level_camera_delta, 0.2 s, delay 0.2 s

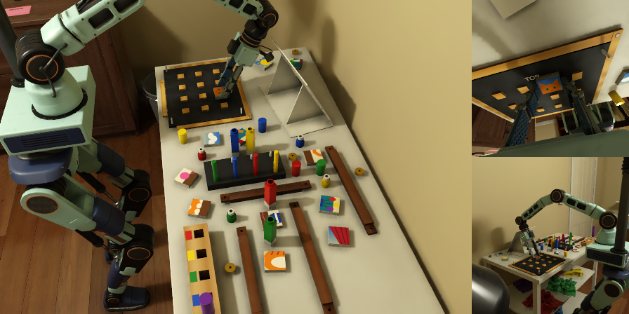R -76 891 1157, -48 87 -9, 17 0 -98, 49. Base. Camera 1730, -3 73 68, 100 4 0

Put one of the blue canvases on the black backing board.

R500502500500501500515 B500500500
